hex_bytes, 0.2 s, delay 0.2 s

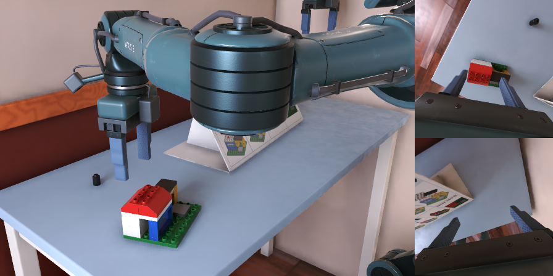R 321 168 1214, 0 100 -1, 77 1 64, 110. L -122 289 612, -1 100 0, 31 0 95, 70. Base. Camera 414, 0 37 93, 100 0 0

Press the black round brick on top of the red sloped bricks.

8008008008008008000009B39288DB80A819863B97800800800
